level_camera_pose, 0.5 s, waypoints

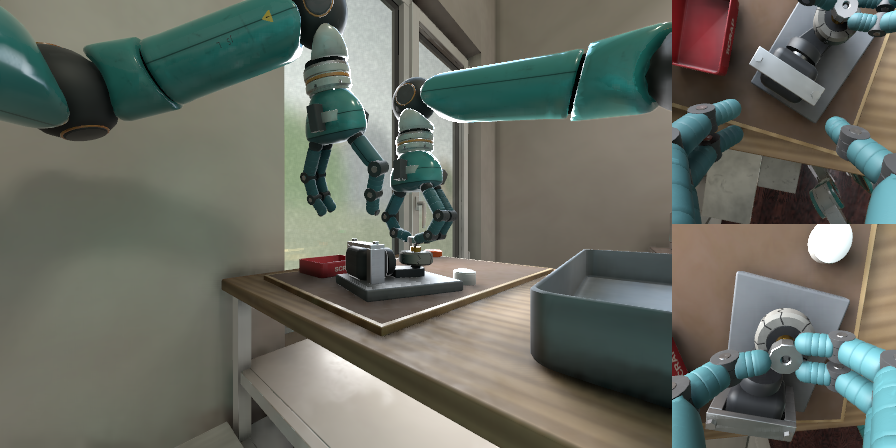R 131 32 426, 1 100 0, 60 0 -80, 16, tips 0 -18 129, 12 16 131, -12 16 131. L 16 -28 371, 16 95 26, 77 5 -64, 66, tips 0 42 146, 12 -41 147, -12 -41 146. Base. Head 8 0. Camera 112, 0 0 100, 100 0 0
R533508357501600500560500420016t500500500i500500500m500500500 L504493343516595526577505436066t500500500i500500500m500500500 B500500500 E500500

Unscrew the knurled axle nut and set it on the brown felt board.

R534503357501600500557500418002t500505497i500492495m500494497 L504493343516595526577505436067
